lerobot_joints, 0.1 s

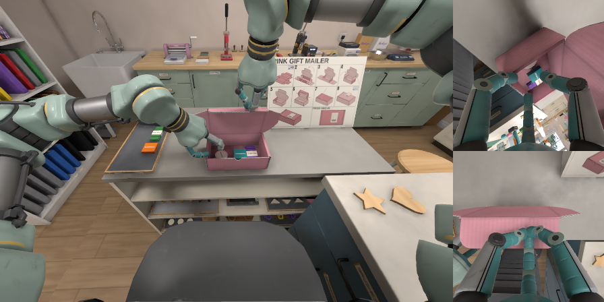R joints 124 22 -100 93 -105 104 -25, 523 -72 1072, 25 1 -97, -46 -88 -13, 0, tips 0 -8 146, 8 -1 146, -1 2 143. L joints 95 39 -82 124 -121 82 70, 472 50 953, 31 -44 -84, 95 18 26, 43, tips 0 30 147, 23 -16 146, -26 -15 146. Torso joints 261. Base. Head 0 45. Camera 107 1 1298, 70 0 -71, 0 -100 0
{"right_j1.pos": 124.0, "right_j2.pos": 21.7, "right_j3.pos": -100.1, "right_j4.pos": 92.7, "right_j5.pos": -104.7, "right_j6.pos": 103.7, "right_j7.pos": -25.2, "right_grip.pos": 0, "right_thumb_x.pos": 0.0, "right_thumb_y.pos": -8.0, "right_thumb_z.pos": 146.2, "right_index_x.pos": 7.8, "right_index_y.pos": -0.8, "right_index_z.pos": 146.1, "right_middle_x.pos": -1.4, "right_middle_y.pos": 1.9, "right_middle_z.pos": 143.3, "left_j1.pos": 94.5, "left_j2.pos": 39.4, "left_j3.pos": -81.7, "left_j4.pos": 123.5, "left_j5.pos": -121.2, "left_j6.pos": 81.7, "left_j7.pos": 70.2, "left_grip.pos": 30, "left_thumb_x.pos": 0.0, "left_thumb_y.pos": 30.4, "left_thumb_z.pos": 147.0, "left_index_x.pos": 23.3, "left_index_y.pos": -15.6, "left_index_z.pos": 146.2, "left_middle_x.pos": -25.7, "left_middle_y.pos": -15.2, "left_middle_z.pos": 146.5, "t1.pos": 260.6, "forward.pos": 0.0, "left.pos": 0.0, "turn_left.pos": 0.0, "pan.pos": 0.0, "tilt.pos": 45.0}

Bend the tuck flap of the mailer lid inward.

{"right_j1.pos": 122.1, "right_j2.pos": 22.4, "right_j3.pos": -100.2, "right_j4.pos": 95.6, "right_j5.pos": -105.9, "right_j6.pos": 101.9, "right_j7.pos": -22.3, "right_grip.pos": 20, "right_thumb_x.pos": 0.0, "right_thumb_y.pos": 14.8, "right_thumb_z.pos": 130.9, "right_index_x.pos": -22.8, "right_index_y.pos": -13.7, "right_index_z.pos": 122.1, "right_middle_x.pos": 22.3, "right_middle_y.pos": -13.3, "right_middle_z.pos": 122.9, "left_j1.pos": 94.4, "left_j2.pos": 39.4, "left_j3.pos": -81.8, "left_j4.pos": 123.8, "left_j5.pos": -121.6, "left_j6.pos": 81.6, "left_j7.pos": 70.6, "left_grip.pos": 33, "left_thumb_x.pos": 0.0, "left_thumb_y.pos": 30.5, "left_thumb_z.pos": 147.0, "left_index_x.pos": 28.5, "left_index_y.pos": -16.4, "left_index_z.pos": 147.2, "left_middle_x.pos": -26.0, "left_middle_y.pos": -15.6, "left_middle_z.pos": 146.9, "t1.pos": 260.6, "forward.pos": 0.2, "left.pos": 0.0, "turn_left.pos": 0.0, "pan.pos": -0.1, "tilt.pos": 45.0}
